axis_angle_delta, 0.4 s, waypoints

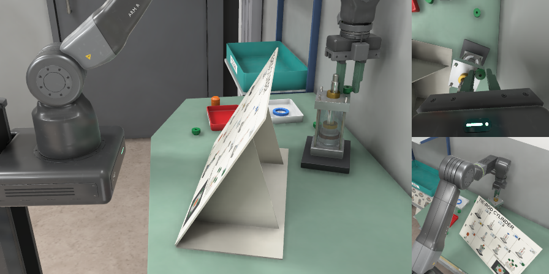R 720 25 175, 0 0 -100, 99 12 0, 28. Base. Camera 373 -956 531, 1 90 -44, 100 -2 -2

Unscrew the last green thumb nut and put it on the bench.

position: -0.1 0.0 0.0; rotation: 0.00 -0.01 -1.00 24.6; gripper: 0.0
base: 0.0 0.0 0.0
